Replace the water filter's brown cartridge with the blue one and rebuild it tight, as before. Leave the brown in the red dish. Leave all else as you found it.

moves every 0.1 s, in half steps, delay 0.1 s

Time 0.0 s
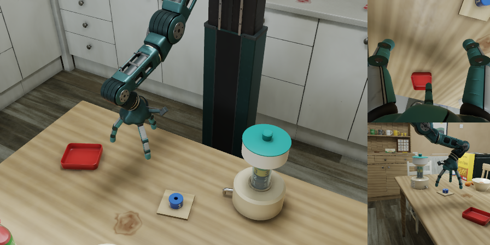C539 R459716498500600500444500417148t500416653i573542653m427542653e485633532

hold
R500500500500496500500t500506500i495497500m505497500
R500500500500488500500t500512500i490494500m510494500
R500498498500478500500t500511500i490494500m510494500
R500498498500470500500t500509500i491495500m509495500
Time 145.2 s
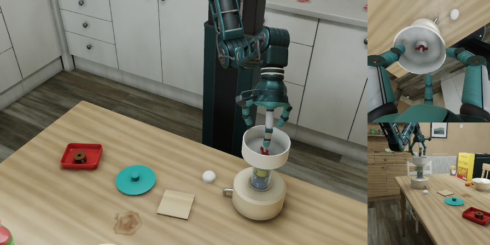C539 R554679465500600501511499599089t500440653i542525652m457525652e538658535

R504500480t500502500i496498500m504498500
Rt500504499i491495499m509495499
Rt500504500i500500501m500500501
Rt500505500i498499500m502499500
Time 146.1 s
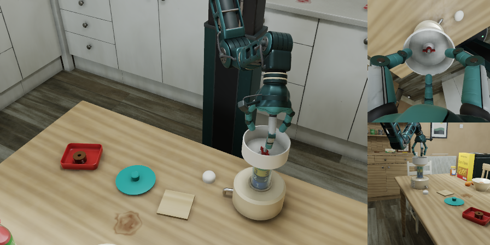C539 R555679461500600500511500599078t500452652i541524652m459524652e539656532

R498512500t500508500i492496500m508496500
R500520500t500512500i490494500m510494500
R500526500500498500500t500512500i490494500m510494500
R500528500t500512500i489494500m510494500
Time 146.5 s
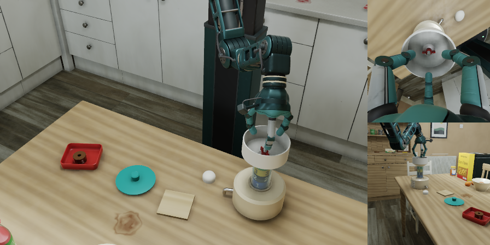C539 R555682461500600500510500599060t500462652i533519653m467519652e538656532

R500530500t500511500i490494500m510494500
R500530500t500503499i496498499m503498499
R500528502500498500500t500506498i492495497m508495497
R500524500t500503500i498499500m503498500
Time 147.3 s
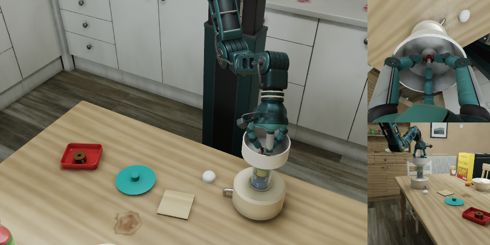C539 R555693461500600500509500600027t500477651i518510651m481511651e537659536

R500512500t500498502i504502502m498501502
Rt500499501m498501502
R500502500
Rt500499500
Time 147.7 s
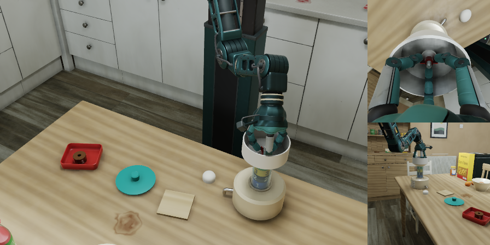C539 R555695461500600500509500600031t500476652i521512652m479512652e537660537

hold
Rt500502500i497498500m503498500
R498500500t500505500i495497500m505497500
hold
Rt500505500i495497500m505497500
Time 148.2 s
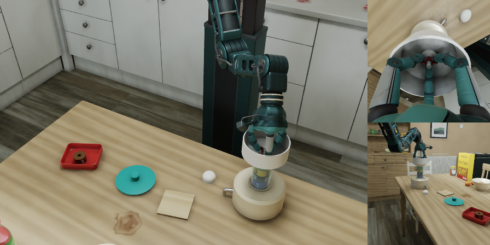C539 R555695461500600500509500600025t500479652i518510653m482510653e537660537

Rt500505500i495497500m505497500
Rt500505500i495497500m505497500
Rt500501500i494497499m501500499
Rt500499500i493496499
Rt500505498i493496496m508496496
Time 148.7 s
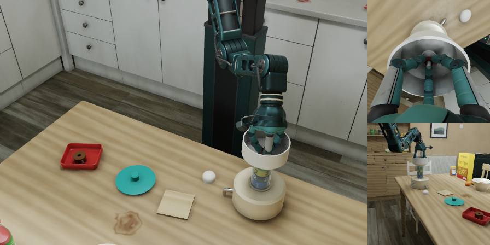C539 R555695461500600500509500600018t500483653i514508654m484509654e537660537

Rt500511496i487492492m515491493
Rt500514494i483490489m520489490
Rt500511494i484491490m518490490
R502500500500504500500
R502500500500520500500
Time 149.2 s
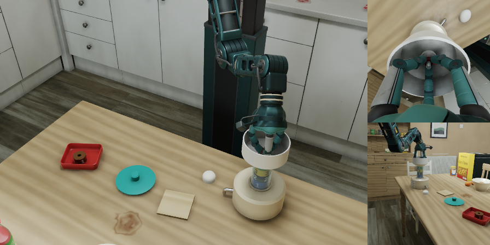C539 R555695461500600500509500600014t500485652i513507653m486508653e536660537

R502500500500538500500t500511495
R502500500500548500500t500513494i482490489m519489489
R502500500500550500500t500512495i483491490m518490490
R502500498500548500500t500513493i481489488m520489488
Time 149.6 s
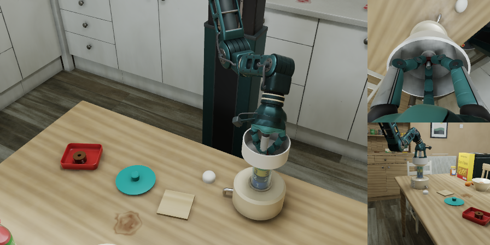C539 R555695461500600500537500593014t500485652i513507653m486508653e539659536

R502500498500548500500t500515493i480488487m522488487
R502498500500550502500t500515492i478488486m523487486
R502498500500546502500i479488486
R502500498500530500500m524488485
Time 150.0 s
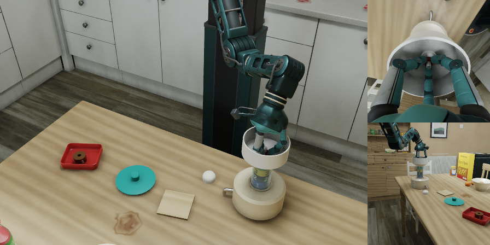C539 R555695461500600500567500574014t500485652i513507653m486508653e542656533

hold
Ri479488487m523488486
Rm524488486
R502498500500498500500t500511495i484491491m518491490
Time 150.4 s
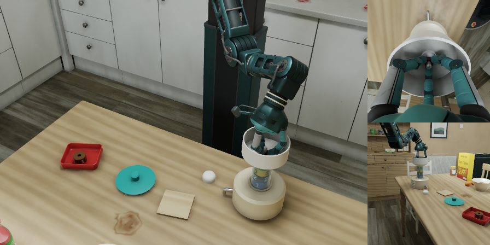C539 R555695461500600500573500568013t500486652i513507653m486508653e543654532

R502496500500486500500t500504498i494497497m506497497
R502496500500472500500t500499500i501500500m499500500
R500494498500466500500t500499500
R500492498500466500500t500499500i501501500m499501500
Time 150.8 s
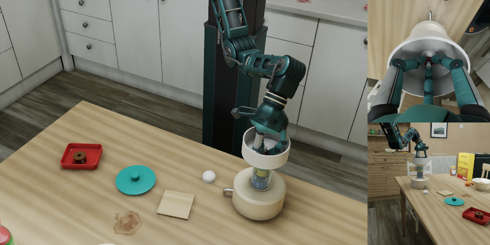C539 R555695461500600500563500577017t500484652i514508653m484509653e542655533

R502478498500478500500t500498499i502501499m499501499
R502460498t500495499i506503499m496502499
R502442498t500488499i510506499m491505499
R498434502t500484501i513508500m488507500
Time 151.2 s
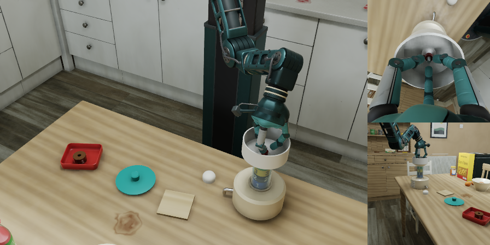C539 R555689461500600500553500585024t500479652i517510652m482511653e541656533

R481436513t500489501i511506500m490506500
R460448525500498500500
R437462540
R420476553
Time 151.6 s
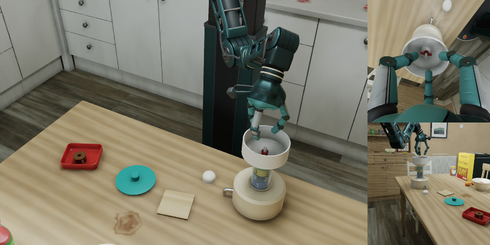C539 R550676464500600500552500585051t500466653i529517652m471517653e541654531

R422498554
R432524546
R442558537502498500500
R453584531
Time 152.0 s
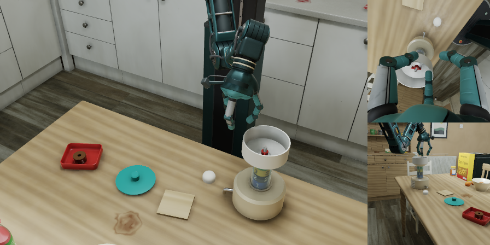C539 R533678475500600500552500585052t500466653i530517652m470517653e532661538

R462598527
R467604522
R469604520500498500500
R469604520
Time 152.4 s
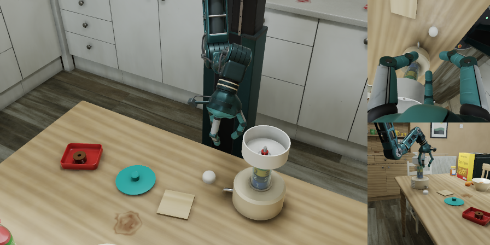C539 R525699480500600501551499586052t500466653i530517652m470517653e526669553

R472606519
R474606517498498502500
R479604514
R484598511
